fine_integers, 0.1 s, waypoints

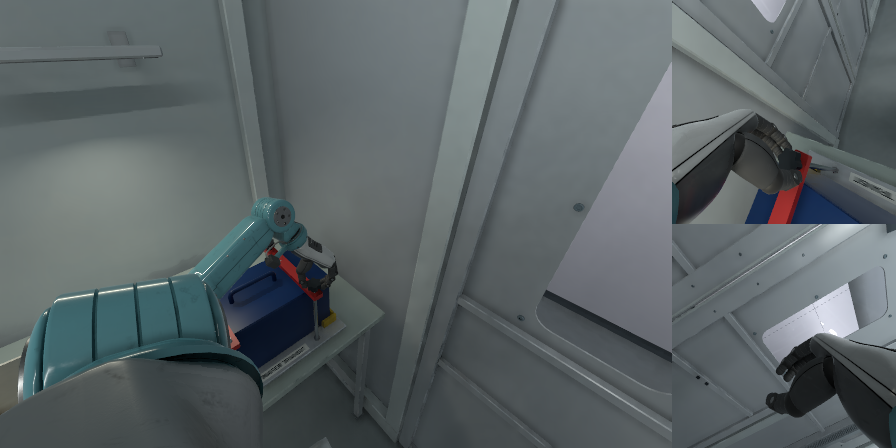R 432 -444 1027, 43 -31 -85, 89 -1 46, 30, tips 15 24 124, 21 69 125, 4 69 125. L 331 537 950, -9 13 -99, -92 38 14, 29, tips 14 -23 124, 21 -67 125, 4 -66 125. Base. Head 57 33. Camera 92 75 1460, 46 70 -54, 84 -54 0
43243,-44358,102680,19111,17412,1539,2959,1488,2443,12406,2145,6895,12517,420,6908,12545,33123,53748,94990,17346,-25996,-2485,2851,1436,-2329,12419,2107,-6710,12473,412,-6650,12466,0,0,0,9954,5749

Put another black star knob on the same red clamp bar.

43257,-44390,102557,19033,17505,1604,3031,1504,2395,12390,2143,6900,12515,468,6840,12542,32946,53458,94790,14078,-28020,-2465,1414,1854,-4324,11921,2024,-5557,12205,406,-6155,12301,11,60,3,9856,5795
